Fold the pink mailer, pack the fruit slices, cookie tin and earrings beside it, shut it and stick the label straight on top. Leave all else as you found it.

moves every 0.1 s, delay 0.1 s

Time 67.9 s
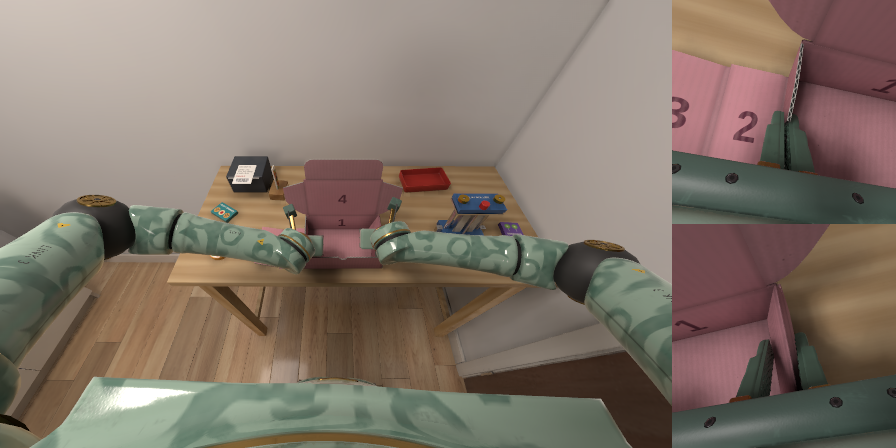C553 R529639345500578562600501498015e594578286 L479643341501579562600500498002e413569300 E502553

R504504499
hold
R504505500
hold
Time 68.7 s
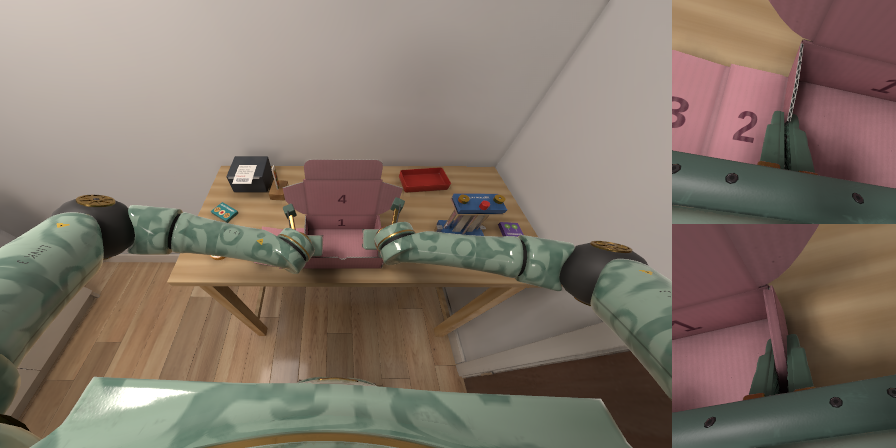C553 R530639345500578562600501499009e595578285 L480643341501579562600500498002e413569300 E502553

R503512500
R503515499e496503500
R503516499499501499500
R503514500
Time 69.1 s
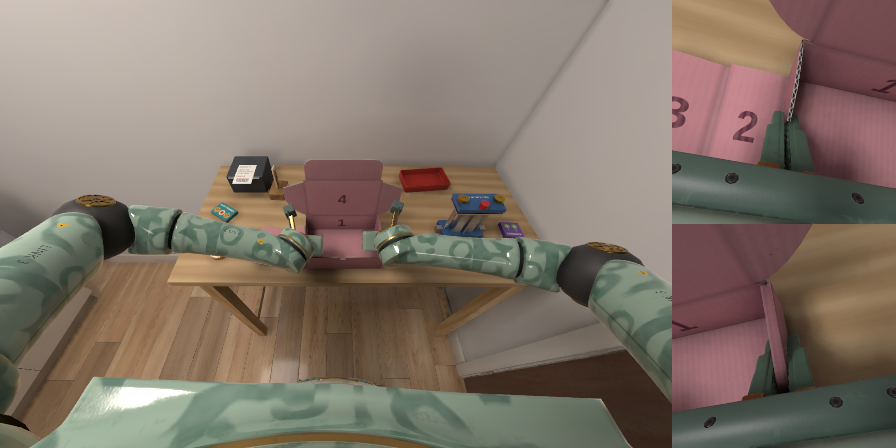C553 R530642345500578563600501499009e595579285 L480643341501579562600500498002e413569300 E502553

R502514499
R502514500
hold
R503513500500501498512
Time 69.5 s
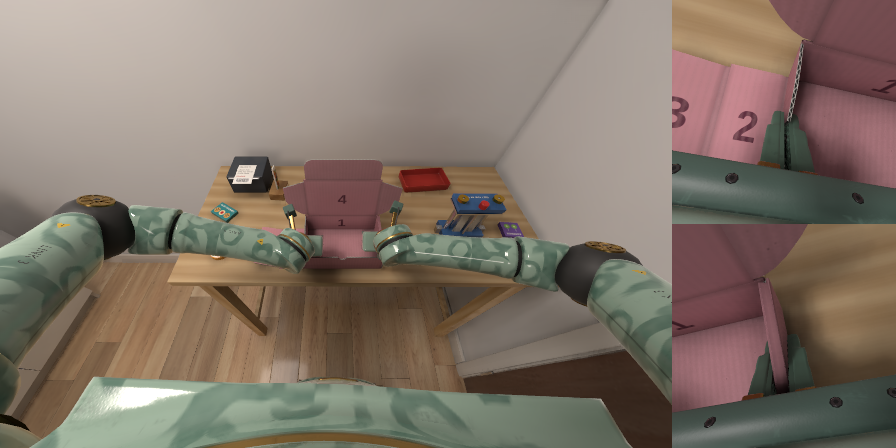C553 R530643345500579561600501498009e594579286 L480643342501579562600500498002e413569300 E502553

R503512500501501496500
R503511500501501494500
R503510501502500494500
R502511501502500494500
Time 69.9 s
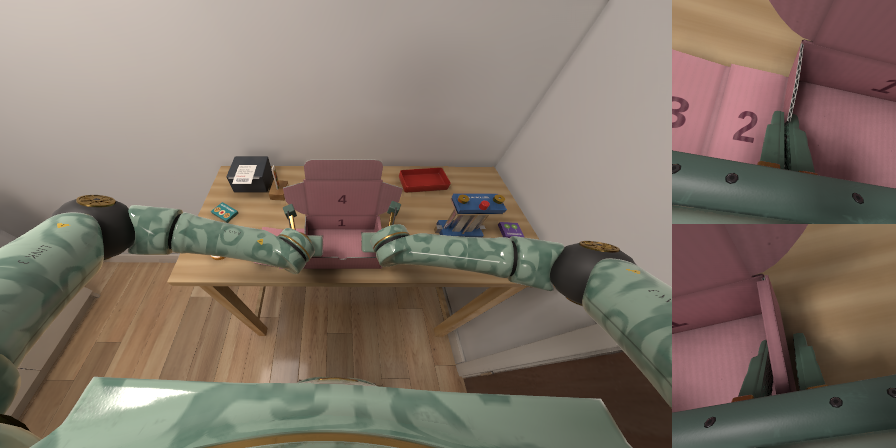C553 R531643345504580560600496498021e593579286 L480643341501579562600500498002e413569300 E502553

hold
R501509501502501498500
R500503501502501503500
R500497501503501507479
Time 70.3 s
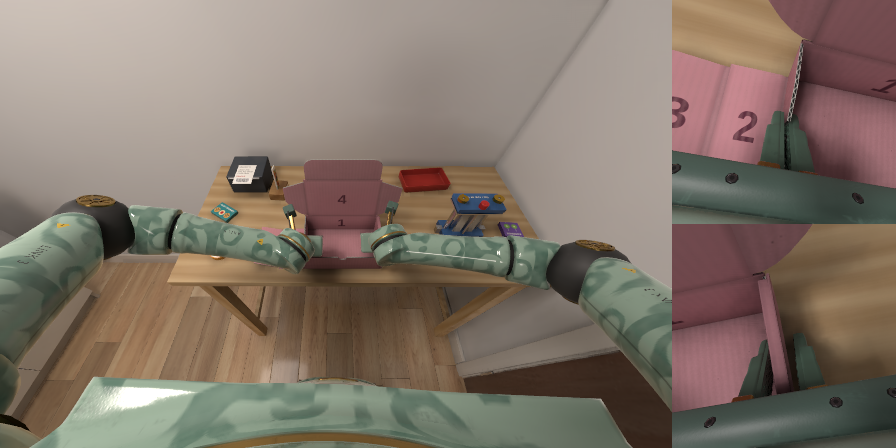C553 R531644345506580560600493499021e592579287 L479643341501579562600500498002e412569300 E502553

R500496502503501506500
R501497502503501502500
hold
hold
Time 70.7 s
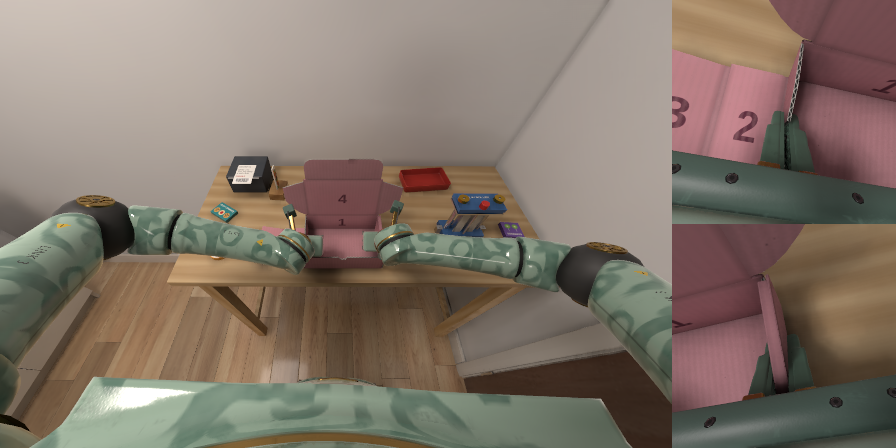C553 R531642344500580560600500499009e595579285 L480642341502578563600500498002e412569299 E502553

hold
R501501501 L500501499498501500528
R501502501 L500500498
L499491493499500501500
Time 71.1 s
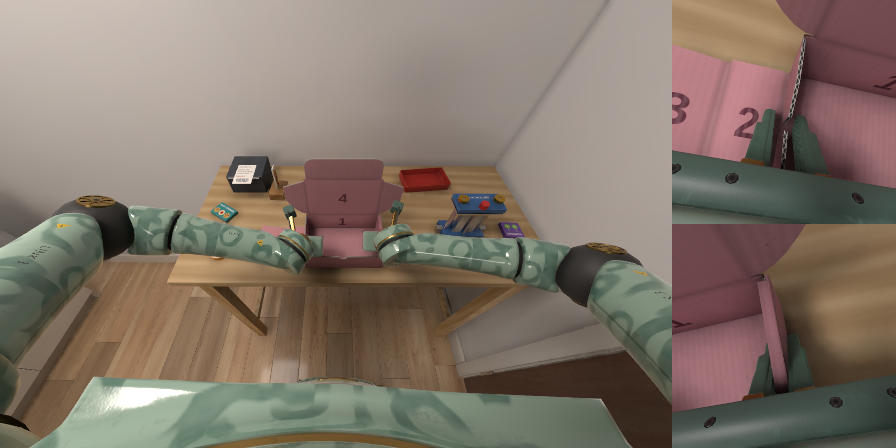C553 R531643345501579561600500498009e595579285 L480643341502579562600499497030e412569299 E502553

L499480485
L497467477499500500500
L491461474495500499500e480479500
L476468484487500497500e467468495
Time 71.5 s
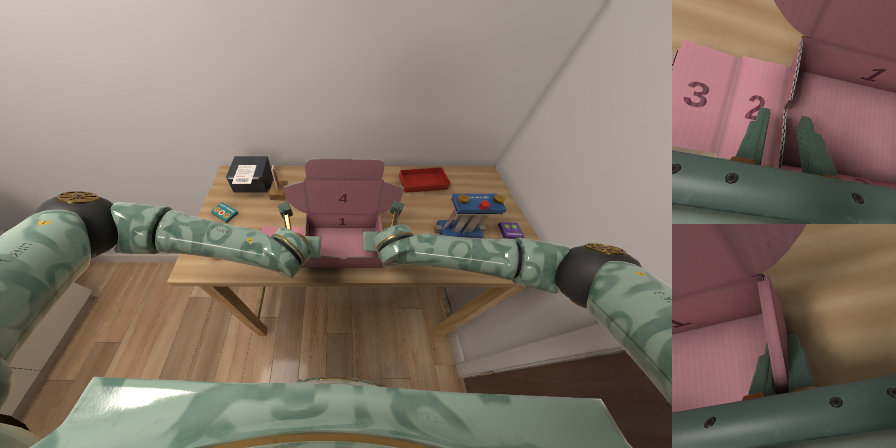C553 R531643345501579561600500498009e594579285 L479633334502580560600499497030e409566299 E502553

L462479498479501495500
L450490510472502493500
L445497516471502492470
L446507518477502490500
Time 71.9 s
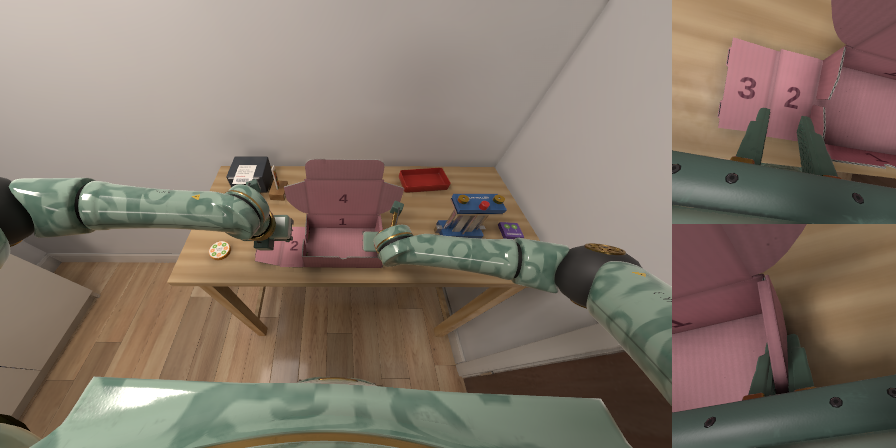C553 R531643345501579561600500498009e594579285 L462626334509594532600492497030e393553294 E502553

L449517516485501491500
L460521511493501493500
L472518507498500496500
L486510503500500498500
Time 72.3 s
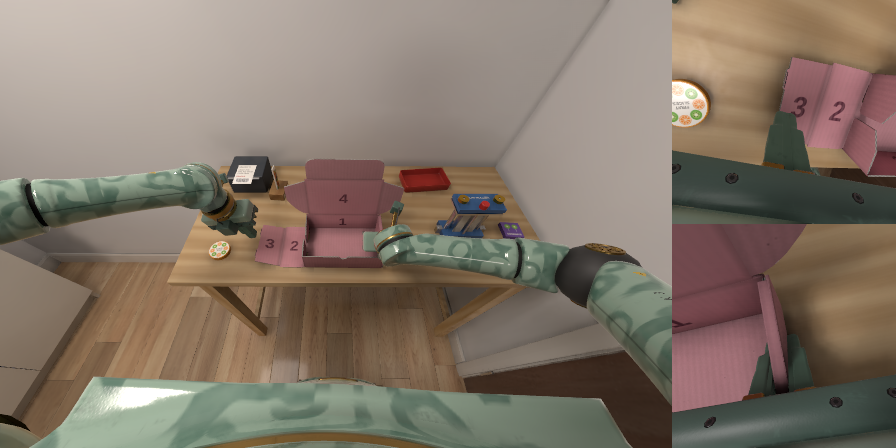C553 R531643345501579561600500498009e595579285 L443633340520597513598480498000e383552286 E502553

hold
L500500500
hold
hold
hold
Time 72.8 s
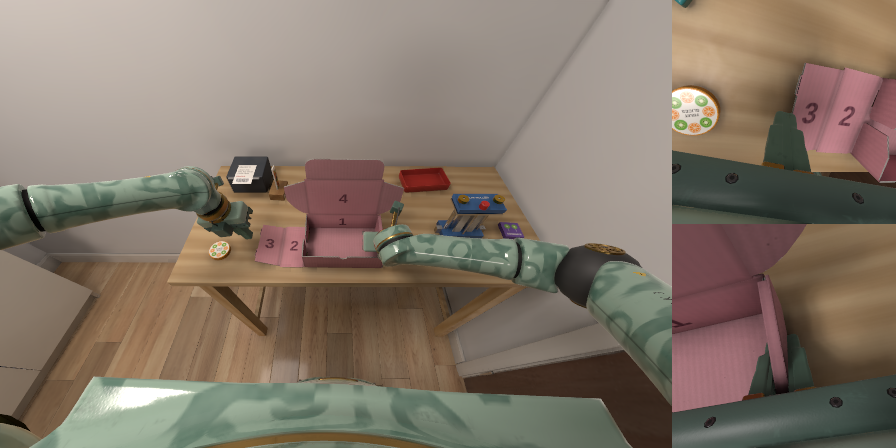C553 R531643345501579561600500498009e594579285 L441635340521597514598479498000e382553284 E502553

hold
L501499499
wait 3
L499504501500500499500
L499510502500500497500
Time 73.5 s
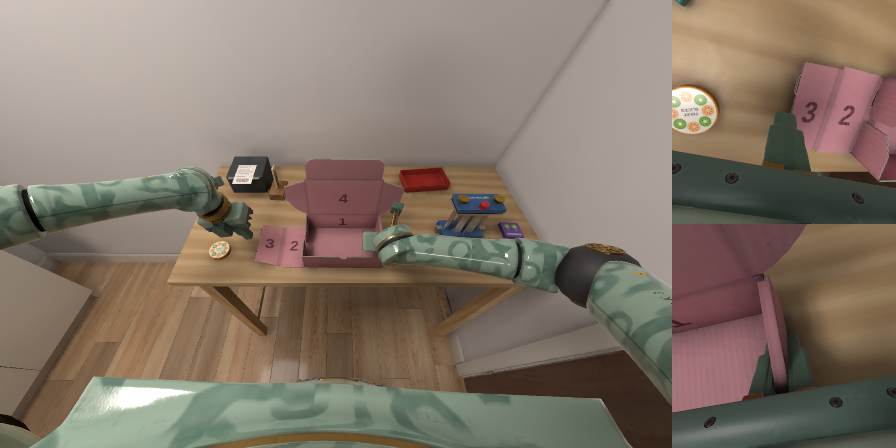C553 R531643345501579561600500498009e594579285 L441634340521597514598479498000e382553284 E502553

L498517503500500495500
L498521503500499494500
L497519503500499494500
L500513503500500495500
